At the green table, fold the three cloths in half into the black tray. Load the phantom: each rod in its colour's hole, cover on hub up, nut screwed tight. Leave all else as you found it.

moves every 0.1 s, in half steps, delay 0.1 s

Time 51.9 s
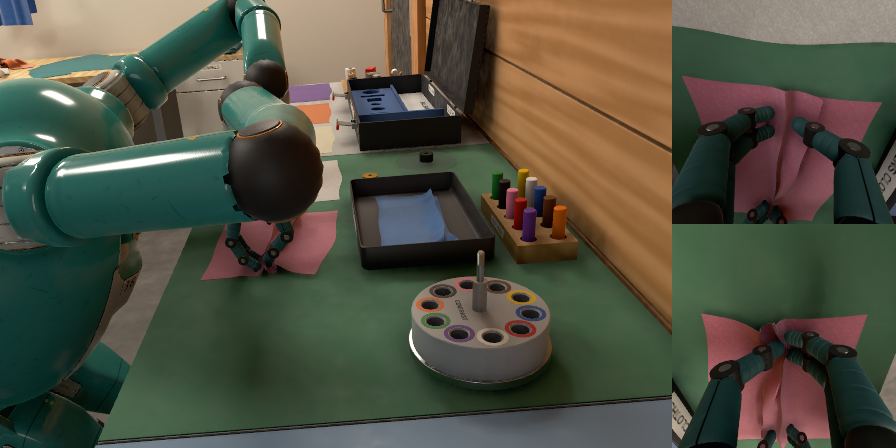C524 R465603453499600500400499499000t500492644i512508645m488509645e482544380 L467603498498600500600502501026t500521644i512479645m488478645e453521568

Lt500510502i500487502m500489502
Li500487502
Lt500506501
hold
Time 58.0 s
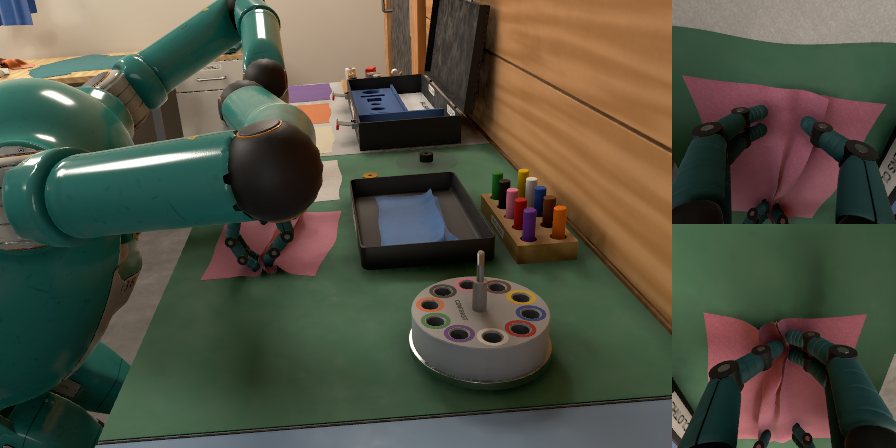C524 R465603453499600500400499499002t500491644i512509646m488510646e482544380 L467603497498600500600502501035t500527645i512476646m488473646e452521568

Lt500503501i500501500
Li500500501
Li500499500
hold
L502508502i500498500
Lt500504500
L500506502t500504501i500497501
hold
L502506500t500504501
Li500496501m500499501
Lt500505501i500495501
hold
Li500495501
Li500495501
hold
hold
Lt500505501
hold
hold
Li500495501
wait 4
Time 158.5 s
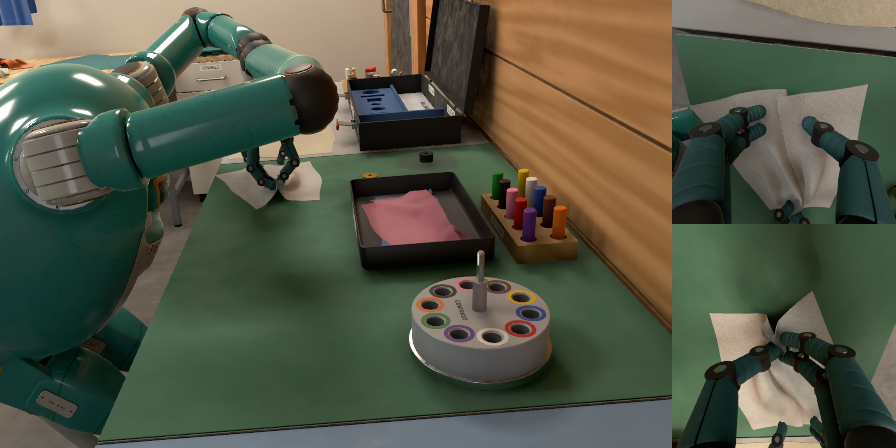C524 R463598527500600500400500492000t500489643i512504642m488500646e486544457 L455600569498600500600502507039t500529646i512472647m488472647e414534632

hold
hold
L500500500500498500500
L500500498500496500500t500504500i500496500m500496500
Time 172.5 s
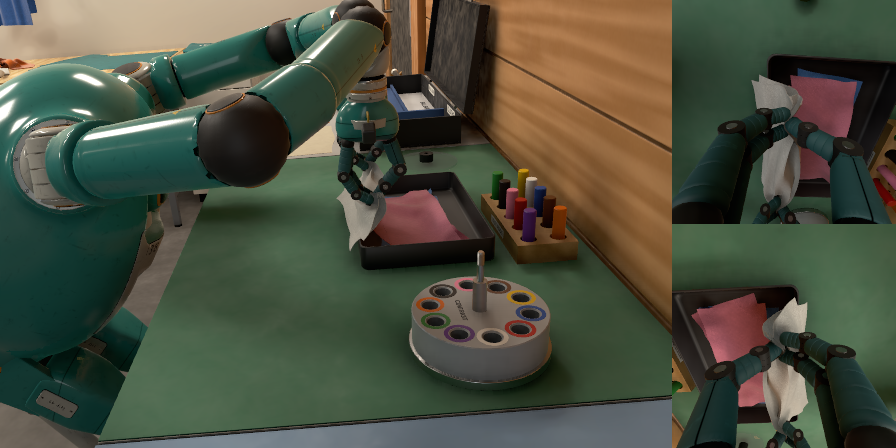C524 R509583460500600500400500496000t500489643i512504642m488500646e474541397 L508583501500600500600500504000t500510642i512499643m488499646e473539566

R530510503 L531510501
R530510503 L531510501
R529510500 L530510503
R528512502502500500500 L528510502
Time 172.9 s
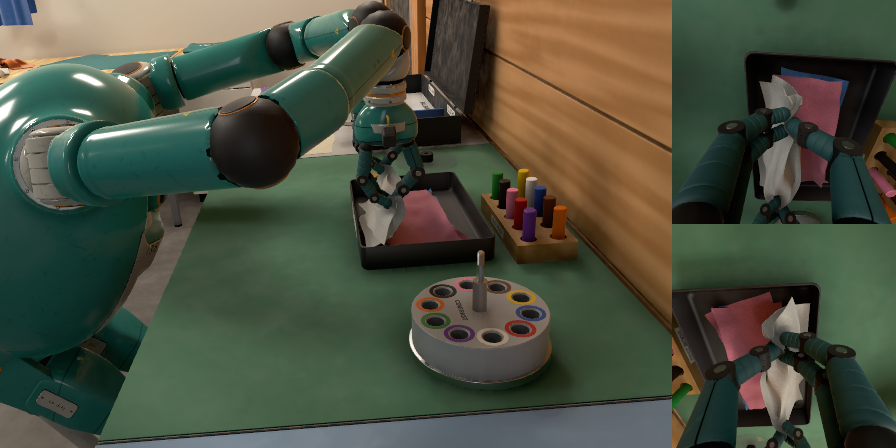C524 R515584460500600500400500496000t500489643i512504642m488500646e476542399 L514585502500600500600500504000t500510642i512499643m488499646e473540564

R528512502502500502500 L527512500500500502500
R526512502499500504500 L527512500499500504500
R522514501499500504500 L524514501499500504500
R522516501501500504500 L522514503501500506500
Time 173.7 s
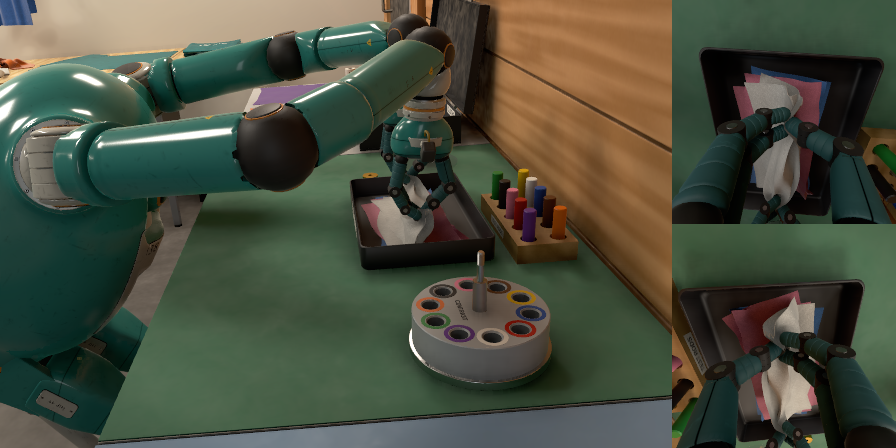C524 R526591460492600500400492496000t500489643i512504642m488500646e481546408 L525592502493600499600507504000t500510642i512499643m488499646e474544551

R518520502500500502500 L518518502
R516518501 L518516502
R514516501 L516516501
R510514500 L510514500
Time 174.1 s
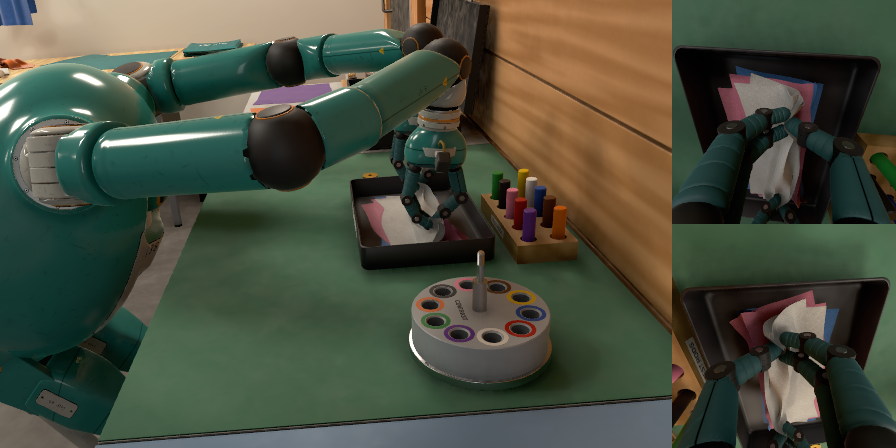C524 R530595461491600500400491496000t500489643i512504642m488500646e482548410 L528595502492600499600508504000t500510642i512499643m488499646e474545548

R506510499 L506510499
R504504501 L504504499
hold
L500500500
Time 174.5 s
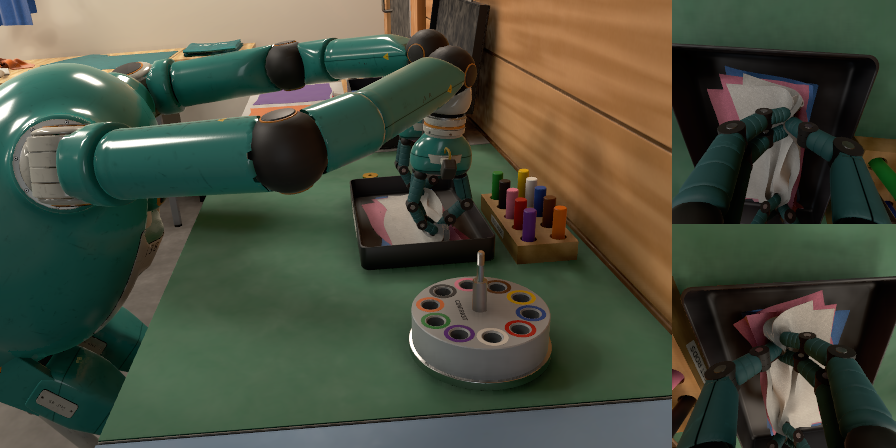C524 R532597461491600500400491496000t500489643i512504642m488500646e483549411 L530597502492600499600508504000t500510642i512499643m488499646e474546546

hold
hold
R498496500500500498500
R494492499 L498498500
R492490500501500496500 L496496499502500502500
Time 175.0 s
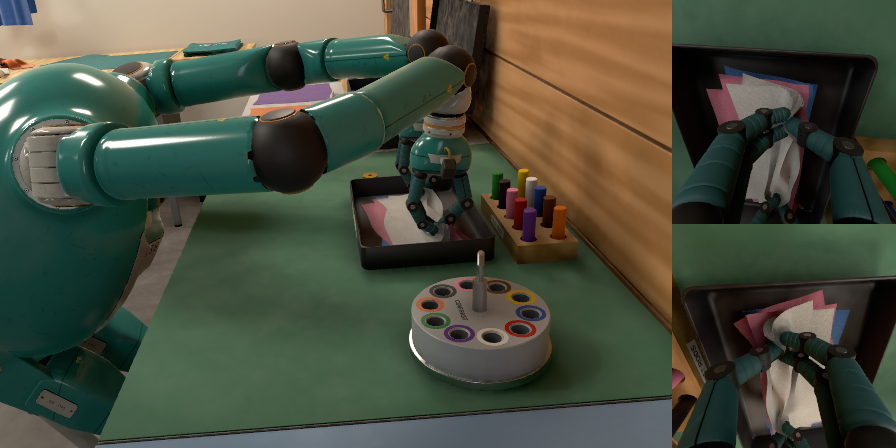C524 R531596461492600500400492496000t500489643i512504642m488500646e482548410 L530597502492600499600508504000t500510642i512499643m488499646e474546546

R490486500501500496500 L496494499
R488484499499500494500 L497494497
R485482501499500494500 L498492500
R485482501501498494500 L496494499
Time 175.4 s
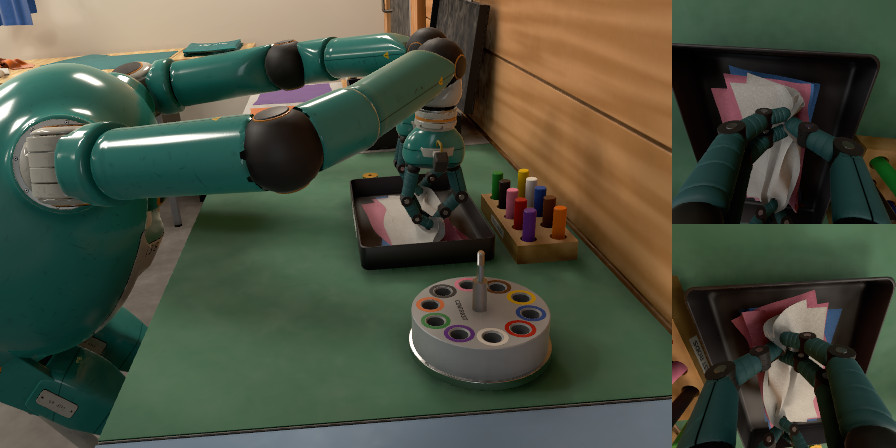C524 R529593461496600500400496496000t500489643i512504642m488500646e481547407 L529596502491600500600509504000t500510642i512499643m488499646e474546545

R484484500501498494500 L495494497
R484486499 L495494497
R482486500500500498500 L494494499499500496500
R482488500 L494496499499500494500
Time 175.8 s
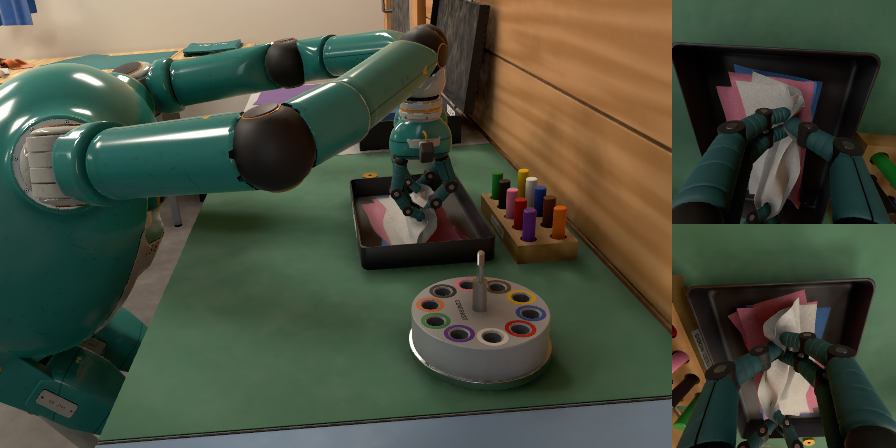C524 R526590461500600500400500495000t500489643i512504642m488500646e479545405 L528595501491600500600509504000t500510642i512499643m488499646e474545546

R482488500 L494496499
R480490500 L495496497501500496500
R480492500 L495496497499500494500
R482492500 L494498499499500494500
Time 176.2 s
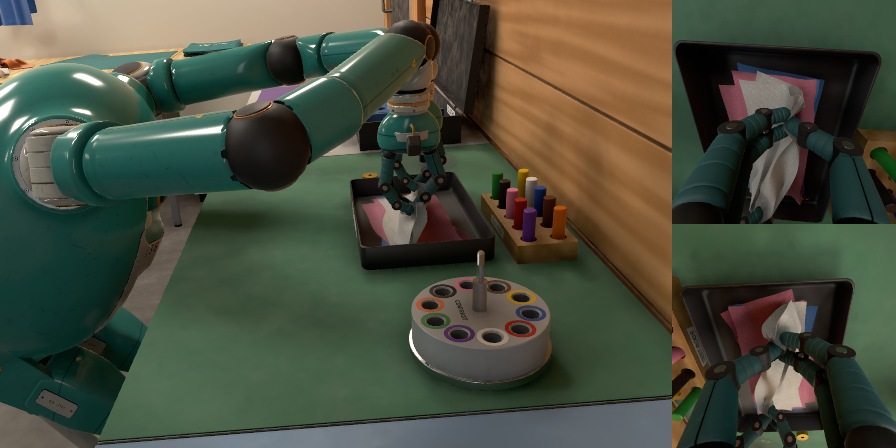C524 R521587461500600501400500496000t500489643i512504642m488500646e478544402 L527594501496600500600504504000t500510642i512499643m488499646e474544552

R484492500 L495498497501500496500
R488494499 L497498497500500498500
R490496500 L498498498500500498500
hold
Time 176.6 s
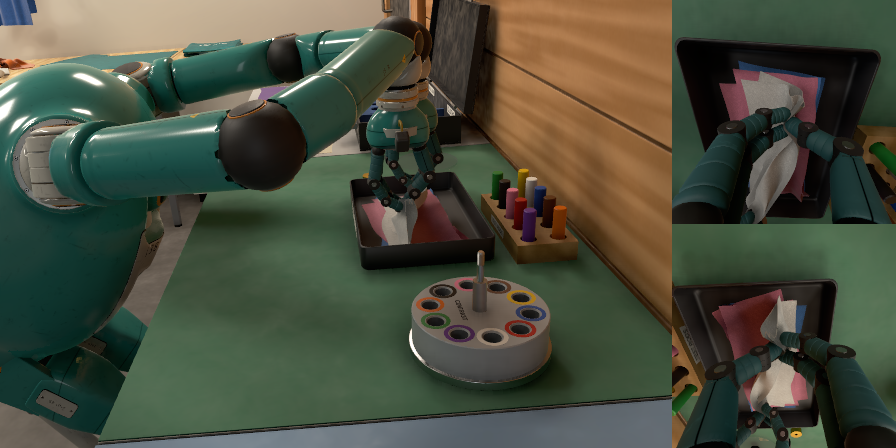C524 R518586461500600501400500496000t500489643i512504642m488500646e477544401 L526593500499600500600501504000t500510642i512499643m488499646e474544553

hold
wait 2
R498500502 L498500500
R494498501e497492497
R492498500 L496498499
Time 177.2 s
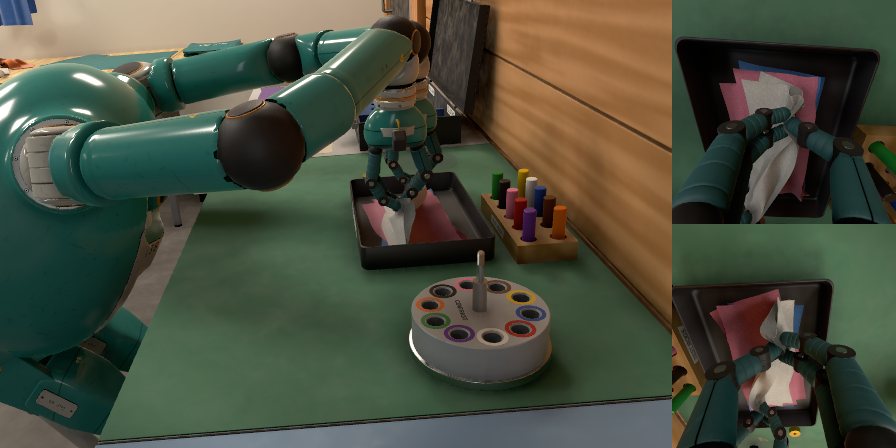C524 R517586461500600501400500496000t500489643i512504642m488500646e477543400 L526593500499600500600501504000t500510642i512499643m488499646e474544554

R490498500
R488498499498502500500 L496498499
R486498499 L496500499500500498500
R485498501 L496498499
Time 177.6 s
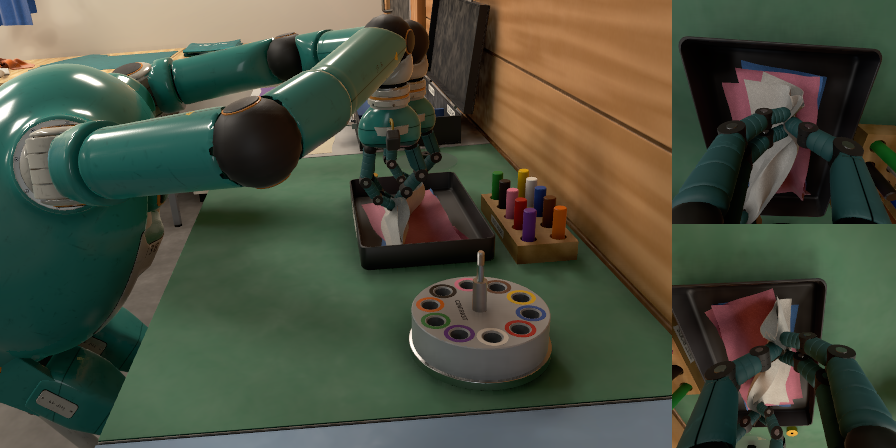C524 R515585461500600500400500496000t500489643i512504642m488500646e476542399 L525593500499600500600501504000t500510642i512499643m488499646e474544554

R485498501 L496498499
R487498501 L496498499
R490500500 L496498499
R492500500
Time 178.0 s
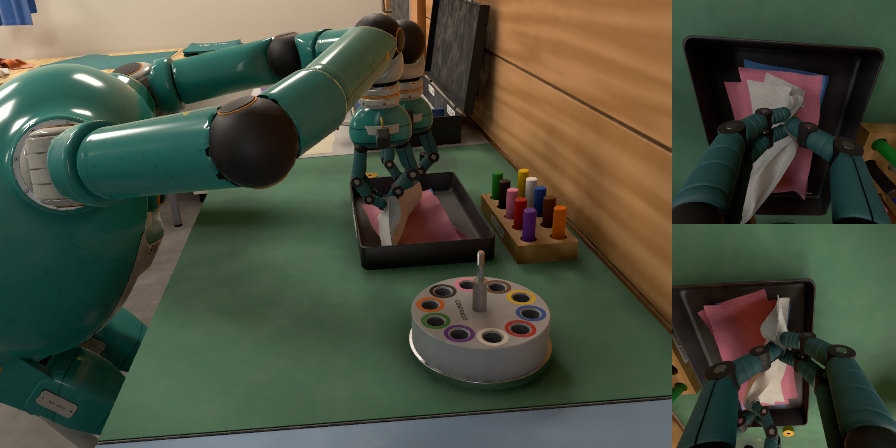C524 R512585461500600500400500496000t500489643i512504642m488500646e475542399 L524593500500600500600500504000t500510642i512499643m488499646e474544555

R494498501 L498500500
R496498499
L500500500
hold
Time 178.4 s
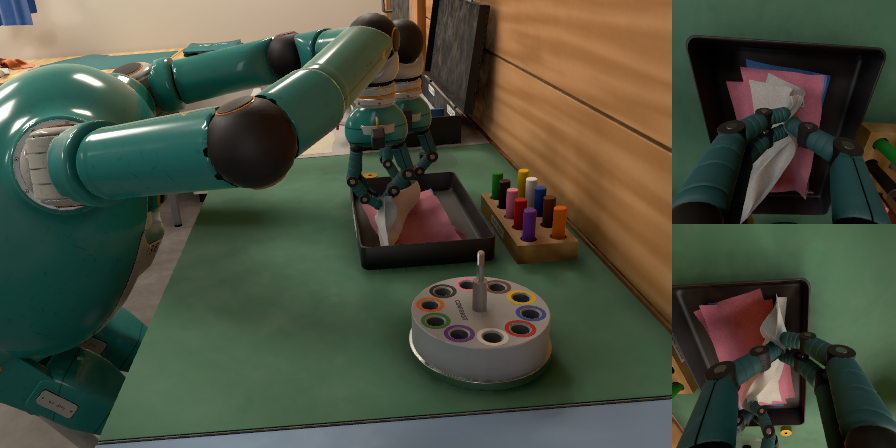C524 R511585461500600500400500496000t500489643i512504642m488500646e475542398 L524592500500600500600500504000t500510642i512499643m488499646e474543555

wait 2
R502502500 L502502500
R506506499 L504502501
R508508500 L506504501
R510510500 L506504501498500500500
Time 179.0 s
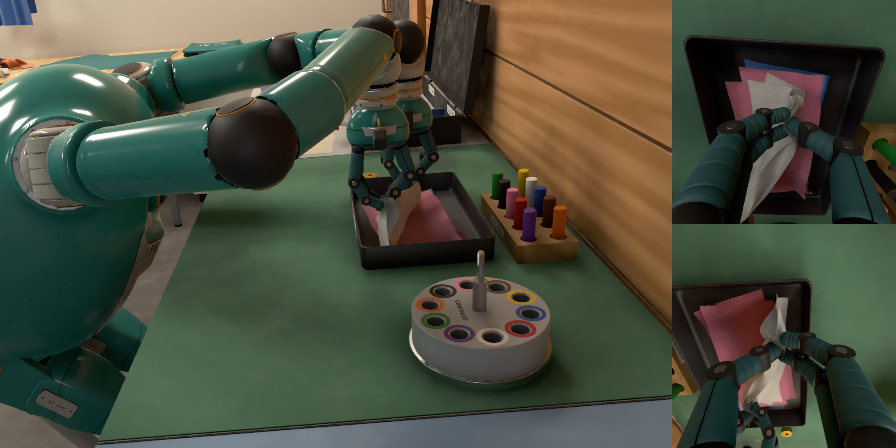C524 R511586461500600500400500496000t500489643i512504642m488500646e475542398 L525593500500600500600500504000t500510642i512499643m488499646e474544555

R513512499500502502500 L506504501
R515514499500504502500 L507504504500504500500
R515514499500508500500 L508506502500510500500
R515514499500512498500 L508506502500512500500
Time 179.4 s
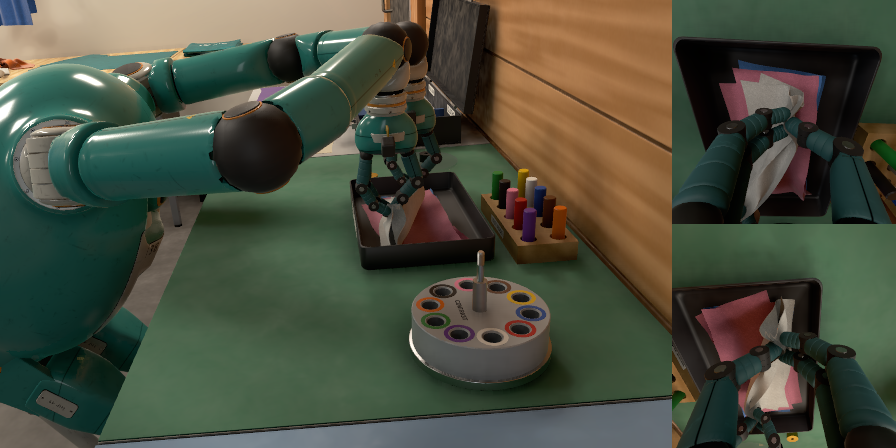C524 R515589461499600500400499500000t500489643i512504642m488500646e476544399 L526594500500600500600500500000t500510642i512499643m488499646e474544554

R514514501500514500500 L508504502500512500500
R512514501500512500500 L505504503500512500500t500479489
R513514499500510502500 L505506503500510502500
R513514499501506504500 L508506502501506504500
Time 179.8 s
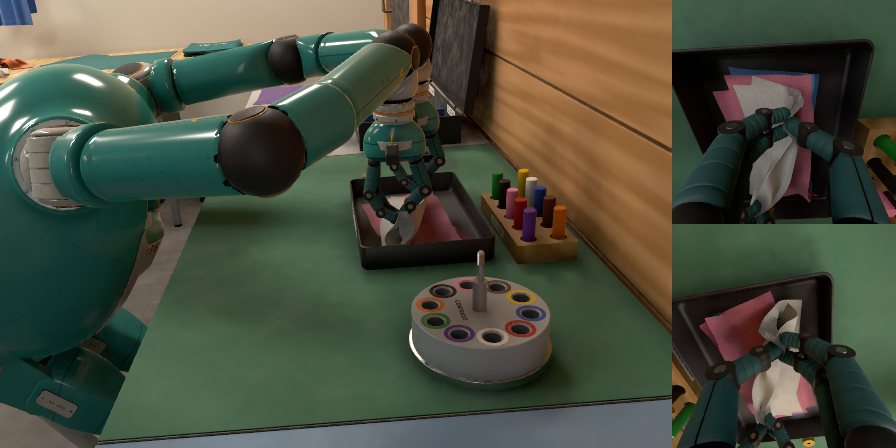C524 R518592461499600500400499509000t500489643i512504642m488500646e477545400 L528595501499600499600500491000t500510642i512499643m488499646e475545553

R512516501501502506500 L508506502501502506500i500516491
R512516501501500506500 L506506501501500506500t500479488
R510516500501500506500 L506506501501500506500
R508514500501500506500 L506504501501500506500
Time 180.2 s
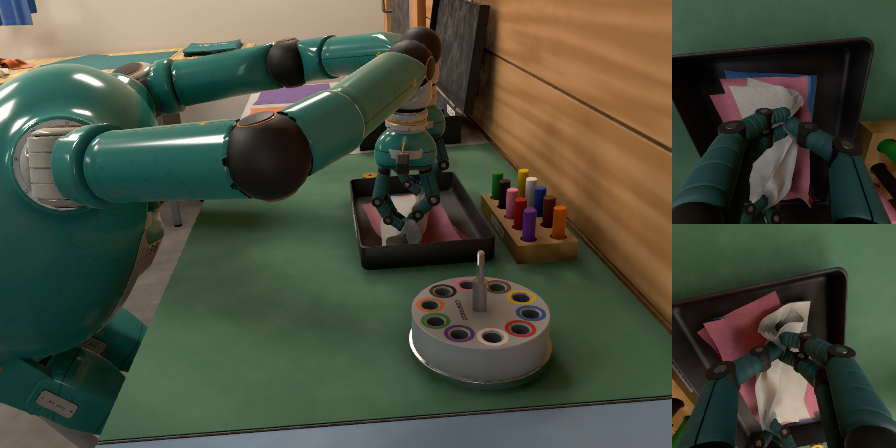C524 R520595461495600500401495510000t500489643i512504642m488500646e478547402 L529596501495600500599505490000t500510642i512499644m488499646e474546550

R508510502501500504500 L504504501501500504500
R506508501501500504500 L502502502502500502500
R502504500500500502500
hold
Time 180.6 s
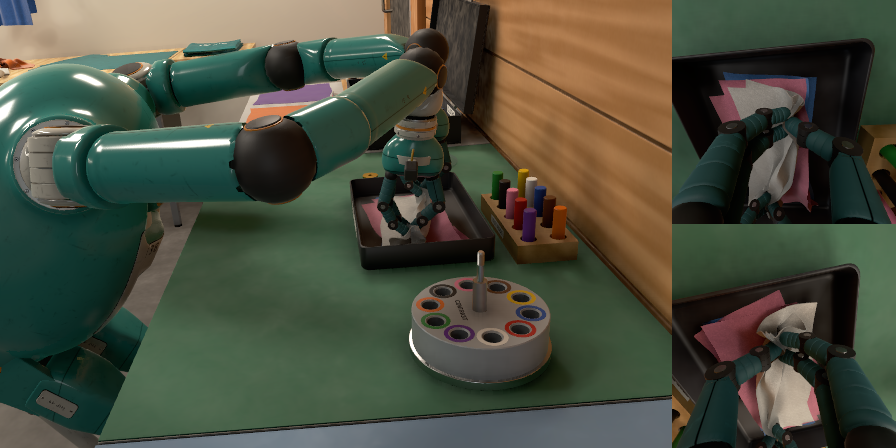C524 R521597461491600501401491510000t500489643i512504642m488500646e480549404 L529597501492600501599508490000t500510642i512499644m488499646e474546545

hold
R498496500500498498500 L500498498500498500500
R496492499500496498500 L498498498500496498500
R492486500501494496500 L495496497499494496500
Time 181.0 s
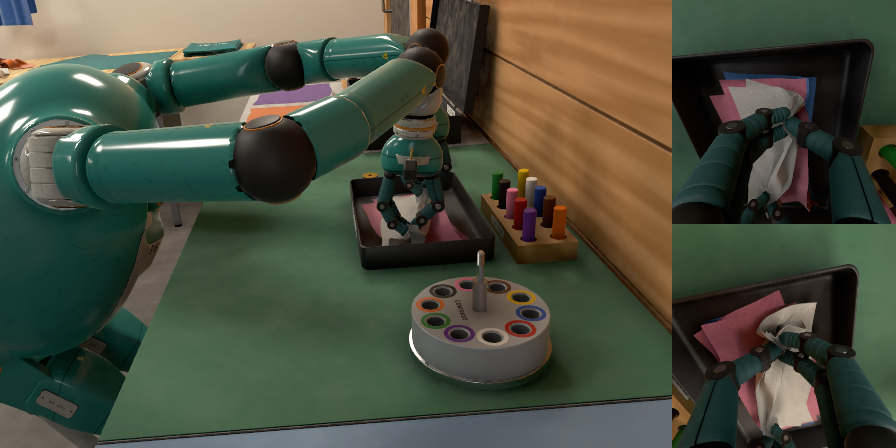C524 R521596461492600501401492509000t500489643i512504642m488500646e479548403 L529597501493600501599507492000t500510642i512499644m488499646e474546546

R487482501499492494500e492482488 L494494499499492496500
R485480501499490494500 L492492498499490496500
R486478499499488494500 L492492498499490494500
R486478499499488494500 L492494498499490494500
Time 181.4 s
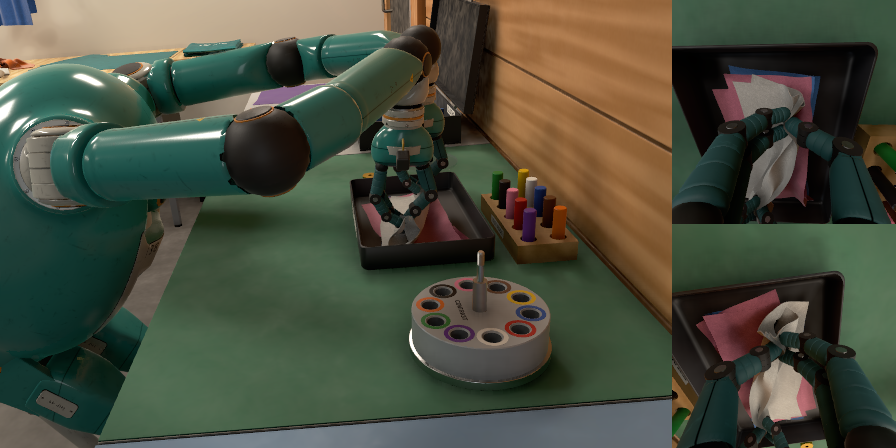C524 R518593461496600500400496502000t500489643i512504642m488500646e478546402 L528595501496600500600504498000t500510642i512499644m488499646e474545549

R484478500501490494500 L492494498499490496500
R485480501501494496500 L493494496500492498500
R488482499 L493494496
R488484499 L493494496
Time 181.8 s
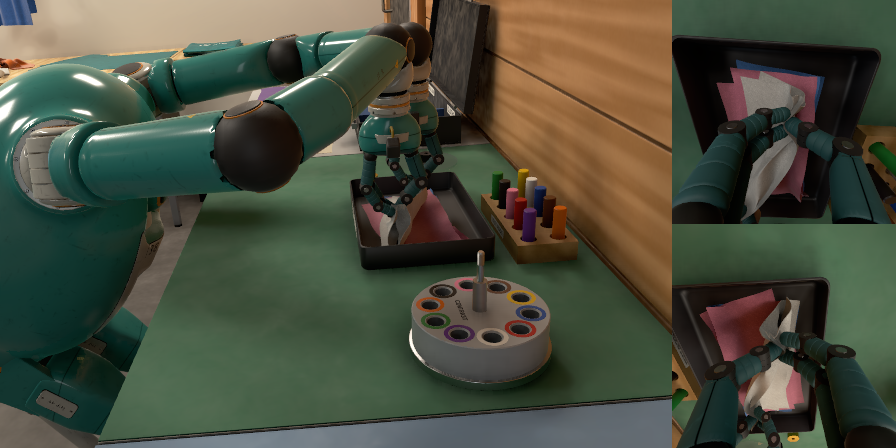C524 R515587461500600500400500496000t500489643i512504642m488500646e476543399 L526594500499600500600501504000t500510642i512499644m488499646e474544553

R485486501 L494494499
R487486501 L494496499
R490488500 L497496497
R498494500 L500498500
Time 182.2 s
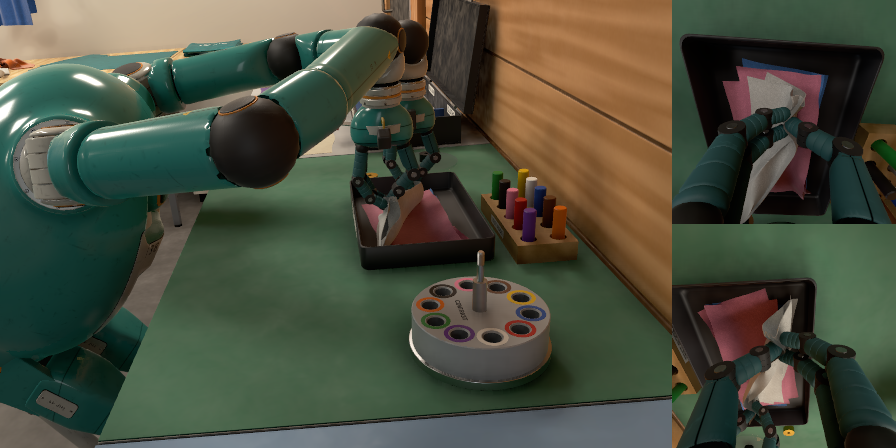C524 R512584461500600500400500496000t500489643i512504642m488500646e476542399 L525593500499600500600501504000t500510642i512499644m488499646e474544554

R508502500 L504500501
R515504499 L505504503
R512506501 L506504501
R512506501 L505502503500500498500
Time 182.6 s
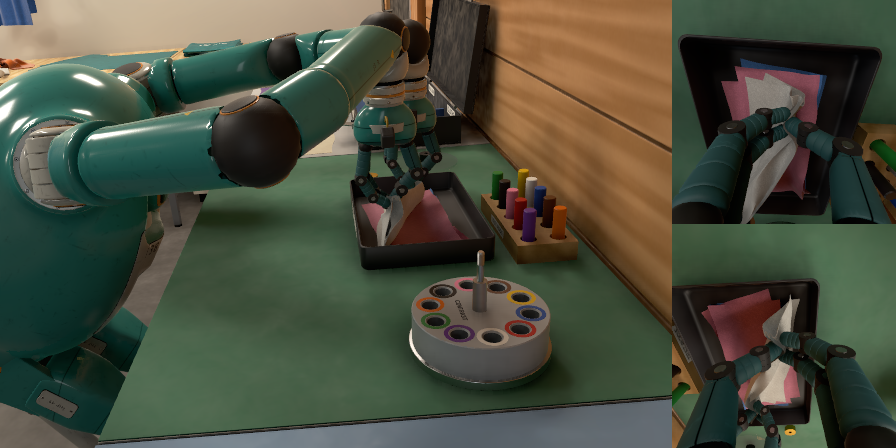C524 R514585461500600500400500496000t500489643i512504642m488500646e476542400 L526593500499600500600501504000t500510642i512499644m488499646e474544553

R513506499 L503502503
R513506499 L503502503
R512506501 L506502501
R512506501 L504502501
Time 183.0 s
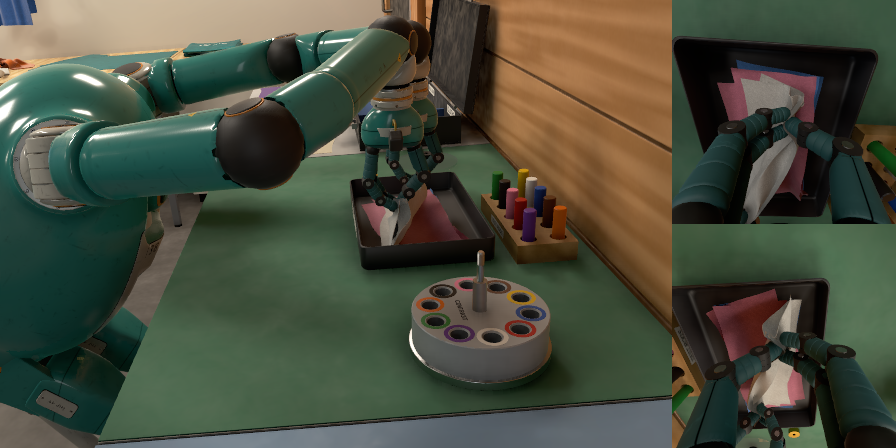C524 R517586461500600500400500496000t500489643i512504642m488500646e477543401 L527593500500600500600500504000t500510642i512499644m488499646e474544553

R510506500 L502502500
R510506500 L503502503
R510506500
R506504499
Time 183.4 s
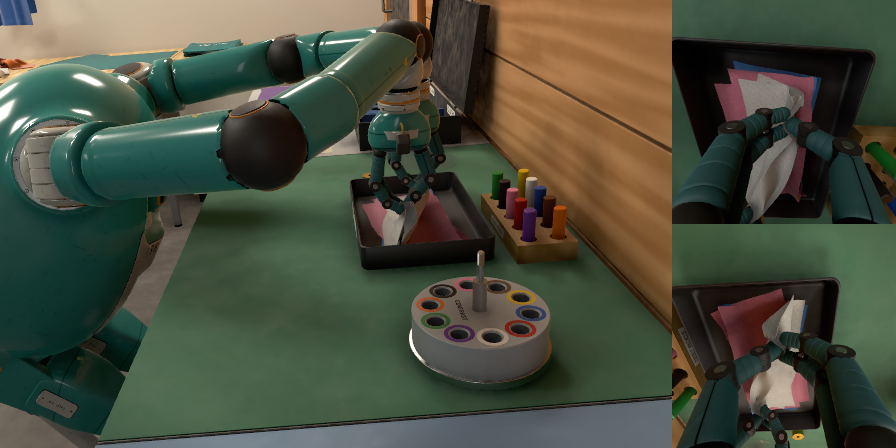C524 R519587461500600500400500496000t500489643i512504642m488500646e478544401 L528594501500600500600500504000t500510642i512499644m488499646e474544553

R504502499 L500502500
hold
L502500500
hold
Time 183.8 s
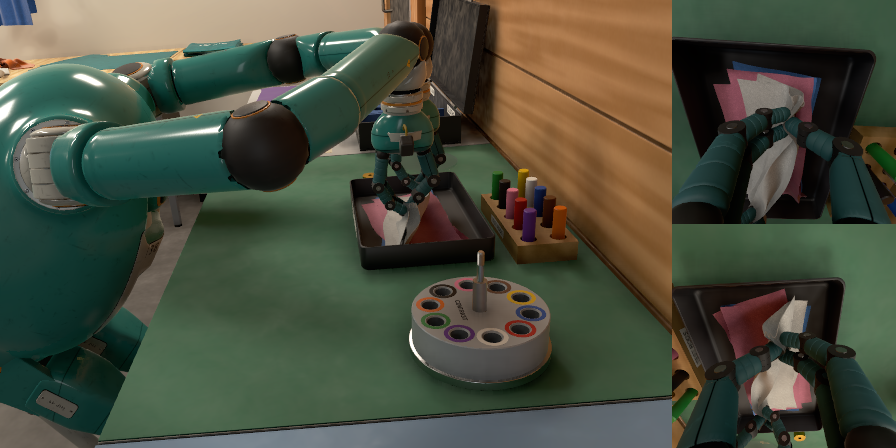C524 R520588461500600500400500496000t500489643i512504642m488500646e478544402 L528594501500600500600500504000t500510642i512499644m488499646e474544553

R500500500
hold
R502502500500502500500 L500500500500502500500
R504506501500504500500 L500502500500506500500
R506508499500508500500 L502502500500508500500
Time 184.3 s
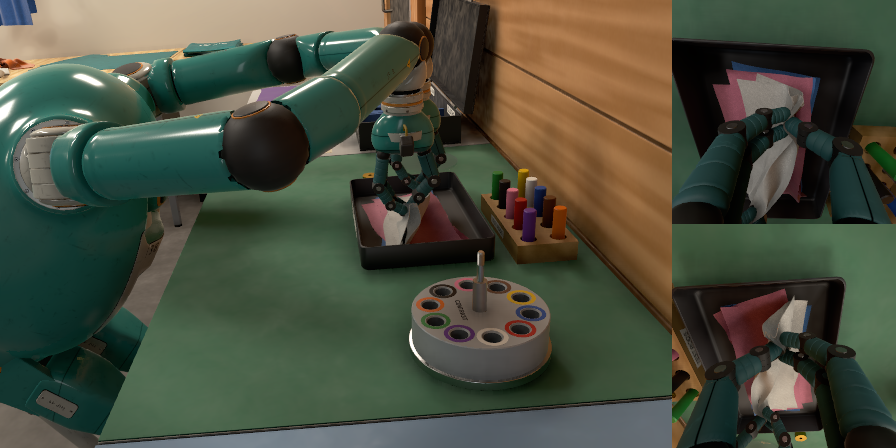C524 R520589461500600500400500498000t500489643i512504642m488500646e478544402 L528594501500600500600500502000t500510642i512499644m488499646e474544553

R508510500500510500500 L503504503500510500500
R508512500500512500500 L503504503500512500500
R510514502500512500500 L503504503500512500500
R510514502500510500500 L502504500500510502500
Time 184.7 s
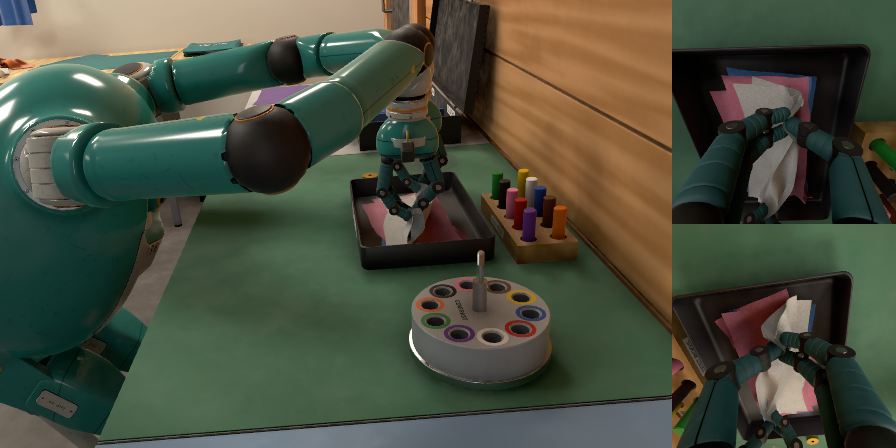C524 R522591461500600500400500506000t500489643i512504642m488500646e478545402 L528595501500600500600500494000t500510642i512499644m488499646e474545553

R508516500501508504500 L502506500501508504500
R506516499501504506500 L504506501501504506500
R506514499501500506500 L504506501500500508500
R506514501501500506500 L502504500501500506500
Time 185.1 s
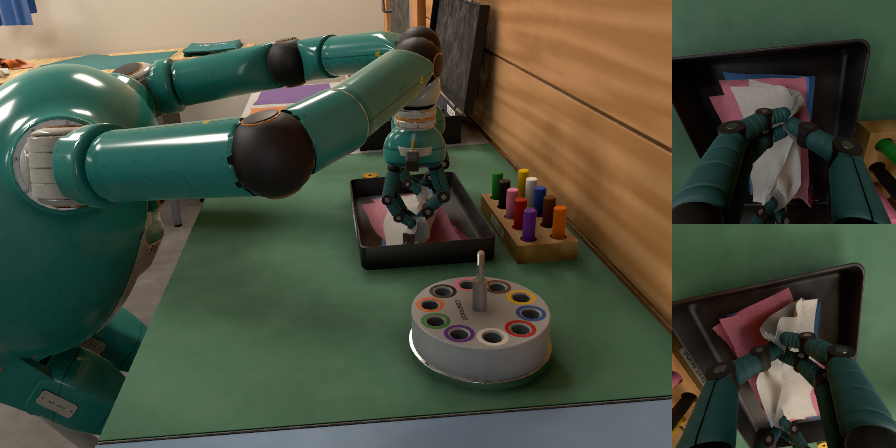C524 R524594461497600500401497510000t500489643i512504642m488500646e479547404 L529596501496600500599504490000t500510642i512499644m488499646e474546550

R504514501501500506500e506502510 L502504500501500506500
R502510500501500506500e501498504
R502506498 L502502500502500502500
hold
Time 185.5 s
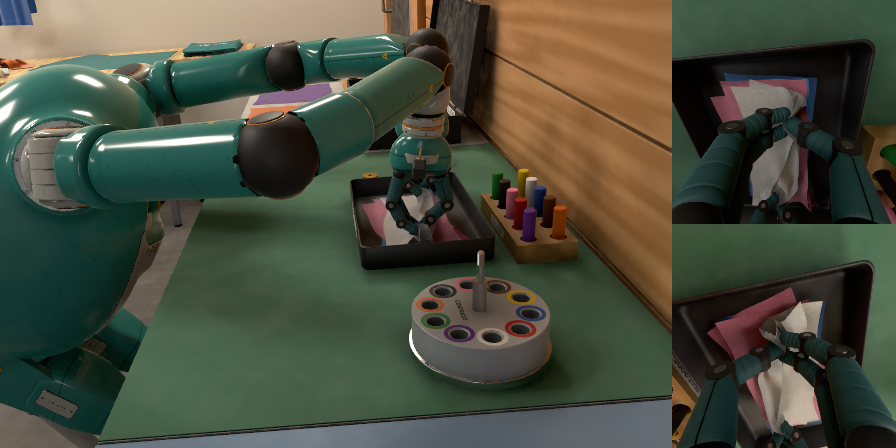C524 R525596461492600501401492510000t500489643i512504642m488500646e480548406 L529597502492600501599508490000t500510642i512499644m488499646e474546545

hold
hold
hold
hold
Rt500521489i500491496m500480489 Lt500480489i500514492m500520488
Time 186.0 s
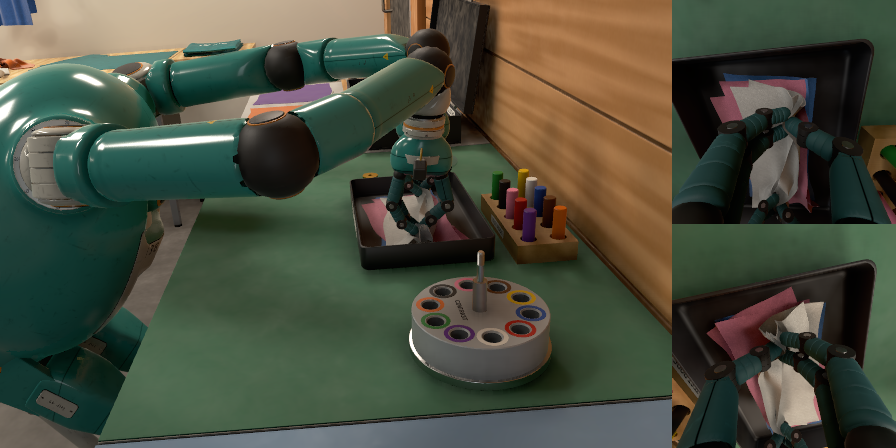C524 R525597461492600501401492510000t500489643i512504642m488500646e480548406 L529597502492600501599509490000t500510642i512499644m488499646e474546545

R502500500t500512495i500498500m500493495 L502500498t500489495i500504497m500508494
Rt500499501i500508504m500509500 L504500499t500502501i500491501m500492499
R502498500t500494503i500511505m500515501 L506500499500500502500t500506503i500487503m500487500
R502498500500500502500t500490503i500514504m500518501 L506500499t500511504i500483503m500483501
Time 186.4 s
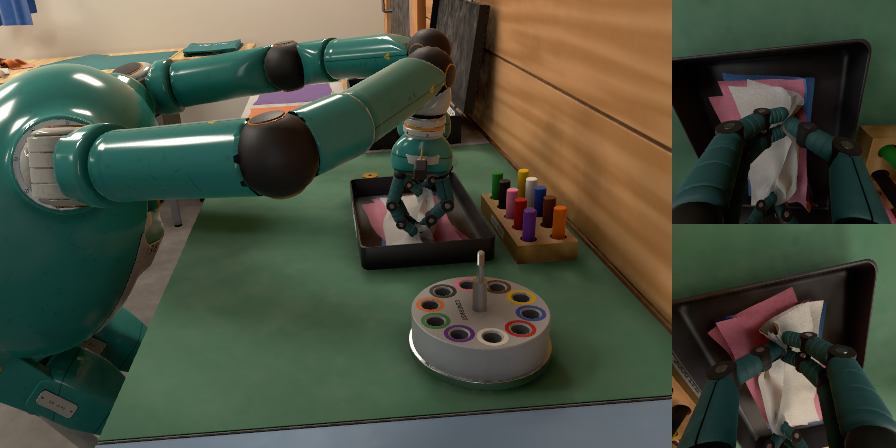C524 R525597461492600501401492510001t500489643i512509645m488506646e480548406 L530597502491600501599509490000t500510643i512493644m488494645e474546542

R502498500t500492503i500508502m500512501 L504498499t500509503i500489502m500488501
R504498499t500494501i500506500m500508500 L506498499t500506501i500492501m500492501
Rt500497500 L506500499t500504500i500496500m500496500
R502498500t500496499i500504499m500504500 L506500499t500503500i500497500m500497500
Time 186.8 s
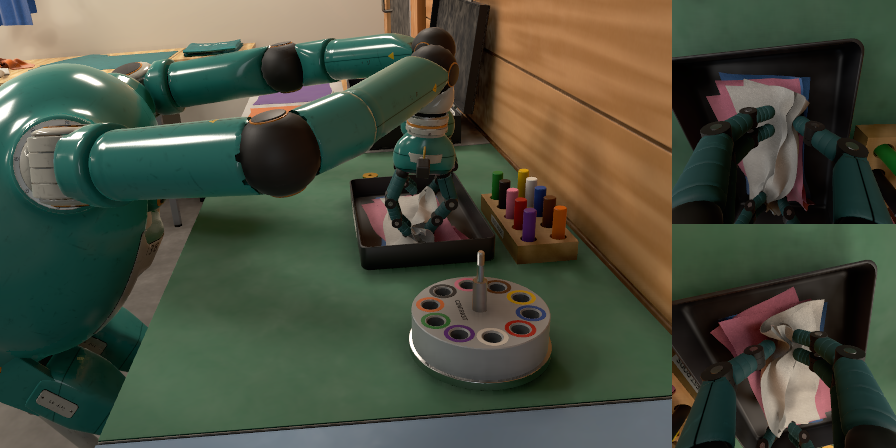C524 R526596461491600501401491510021t500480646i512518647m488518646e481548407 L532597501491600501599509490021t500520645i512481647m488481646e473546539

R502498500 L506500499t500504500i500496500m500496500
R502498500t500497500i500504500m500504500 L506500499i500497500
R504498501t500496500i500504500m500504500 L508498500t500504500i500496500m500496500
L508498500e488498454
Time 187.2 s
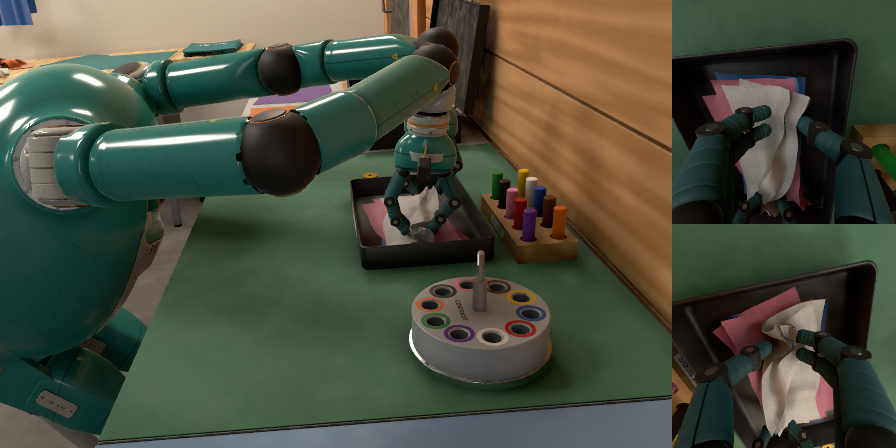C524 R526596461491600501401491510028t500477645i512522646m488522646e481548407 L533597501491600501599509490029t500524645i512477647m488478646e471546532

R502498498t500496500i500504500m500504500 L504498501500498498500t500504500i500496500m500496500e482500451
R502496498500498500500t500497500 L503496503e493498478
R504494501500494498500t500497500i500503500m500504500 L504494501500496498500t500503500i500497500m500497500e505496515
R504490501499492494500 L508490500499492496500e514492538
